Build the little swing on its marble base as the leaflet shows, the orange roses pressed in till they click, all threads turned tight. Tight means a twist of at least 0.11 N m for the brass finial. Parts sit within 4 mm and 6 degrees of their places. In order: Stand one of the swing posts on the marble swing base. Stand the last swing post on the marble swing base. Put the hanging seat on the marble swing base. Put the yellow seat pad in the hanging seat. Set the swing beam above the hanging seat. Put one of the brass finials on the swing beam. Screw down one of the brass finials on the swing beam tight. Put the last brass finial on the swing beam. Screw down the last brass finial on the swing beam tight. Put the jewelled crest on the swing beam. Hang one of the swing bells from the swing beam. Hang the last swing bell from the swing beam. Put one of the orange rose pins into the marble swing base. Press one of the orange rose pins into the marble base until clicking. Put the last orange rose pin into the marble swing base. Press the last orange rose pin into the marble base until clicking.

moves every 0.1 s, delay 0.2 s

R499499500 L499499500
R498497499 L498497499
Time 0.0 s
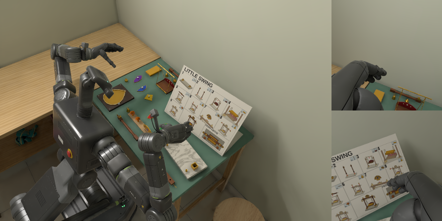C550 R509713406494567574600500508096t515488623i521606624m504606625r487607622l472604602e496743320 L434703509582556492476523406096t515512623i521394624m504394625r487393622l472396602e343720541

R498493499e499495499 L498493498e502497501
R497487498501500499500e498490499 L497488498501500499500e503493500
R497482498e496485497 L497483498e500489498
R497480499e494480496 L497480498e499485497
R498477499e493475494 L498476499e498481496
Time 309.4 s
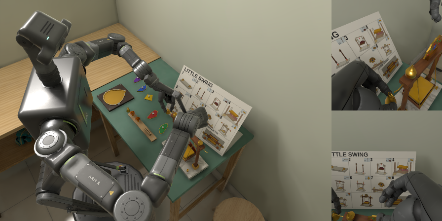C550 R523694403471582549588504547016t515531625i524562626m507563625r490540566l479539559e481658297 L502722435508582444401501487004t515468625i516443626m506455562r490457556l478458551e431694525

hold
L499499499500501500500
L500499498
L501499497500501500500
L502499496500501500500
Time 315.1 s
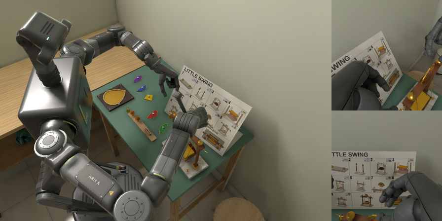C550 R523694403471582549588504547016t515531625i524562626m507563625r490540566l479539559e481658297 L504698438507582444401501489016t515475625i515431625m506457574r490460566l478461559e435682527

B477525521
R493496505499500499500 B469533528
B463539533
B459543536
B458544538
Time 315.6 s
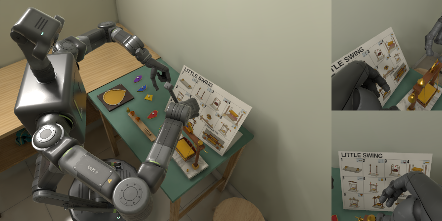C550 R507694425467583546584503554016t515531625i524562626m507563625r490540566l479539559e474657316 L485698459512582444402501481016t515475625i515431625m506457574r490460566l478461559e407682542

B459543538
B461541535
B466536531
B472529525
B480521518
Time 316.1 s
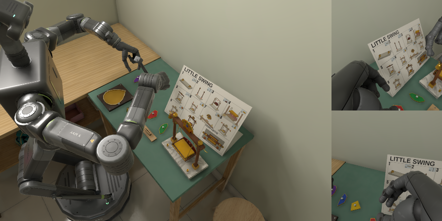C550 R479694455462583541577504564016t515531625i524562626m507563625r490540566l479539559e459658345 L453698486519582446405501468016t515475625i515431625m506457574r490460566l478461559e364682559

R503501497 B490511509
hold
hold
hold
hold
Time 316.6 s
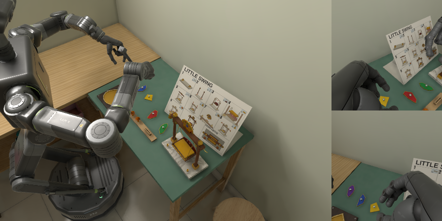C550 R468694465460583539574503568016t515531625i524562626m507563625r490540566l479539559e455658351 L441698494521582447407501464016t515475625i515431625m506457574r490460566l478461559e353682562

hold
hold
hold
hold
hold
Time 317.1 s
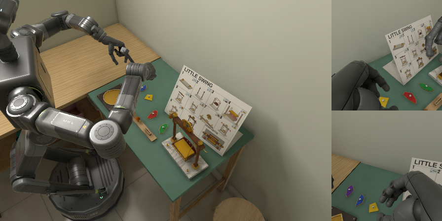C550 R469694465460583539574503568016t515531625i524562626m507563625r490540566l479539559e455658351 L441698494521582447407501464016t515475625i515431625m506457574r490460566l478461559e352682563

hold
hold
Rt500495501i500507501m499497498
Rt499483502i498521502m498486486
Rt500468501i496533501m499482469
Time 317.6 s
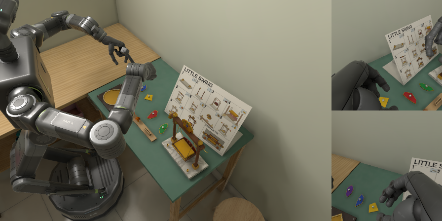C550 R469694465460583539574504568019t515529625i524566626m506561624r490540566l479539559e455658351 L442698494521582447407501464016t515475625i515431625m506457574r490460566l478461559e352682563

Rt500464498i492535497m501485458
Rt501472496i493524495m501495465
Rm501500482
Rm500500493
Rm500500498
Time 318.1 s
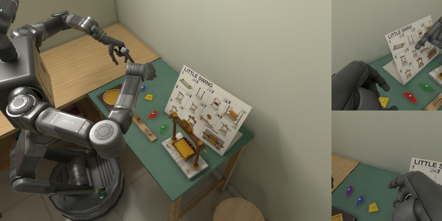C550 R469694465460583539574504568069t515490623i516605624m506544577r490540566l479539559e455658351 L442698494521582447407501464016t515475625i515431625m506457574r490460566l478461559e352682563

hold
hold
R499500500500502502500
R499502501499504505500
R499504503499506508500
R500506504499508511500
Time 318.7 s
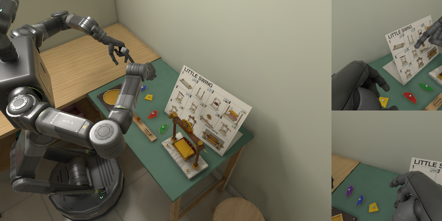C550 R469695465458581540575507565072t515488623i516606623m506544575r490540566l479539559e455658352 L442698494521582447407501464016t515475625i515431625m506457574r490460566l478461559e352682563

R500508505498511514500e503507507
R500509506497513516500e504509510
R500511506496515518500e504510510
R500513507496517520500e504510511
R499514508495519522500e504510512
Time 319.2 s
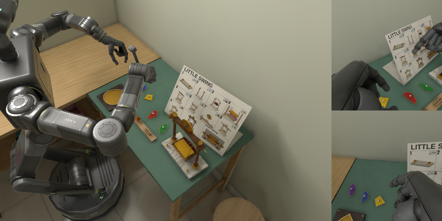C550 R469699468448572546582527550072t515488623i516606623m506544575r490540566l479539559e457661356 L442698494521582447407501464016t515475625i515431625m506457574r490460566l478461559e352682563

R500515509494521523500e504512514
R500518509493524525500e504513516
R500520509493526526500e503515515
R499523508491527526500e503515517
R498524508490528527500e502516517
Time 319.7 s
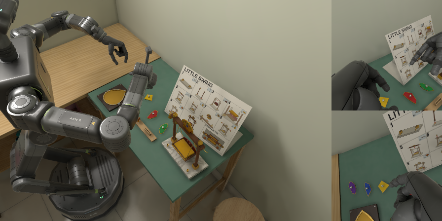C550 R469708474442552563572569509072t515488623i516606623m506544575r490540566l479539559e459668364 L442698494521582447407501464016t515475625i515431625m506457574r490460566l478461559e352682563

R497525507488529527500e502516520
R496527506487530527500e501517520
R495528504486531526500e500519520
R493529502484531525500e498520518
R491530501483531525500e497520519
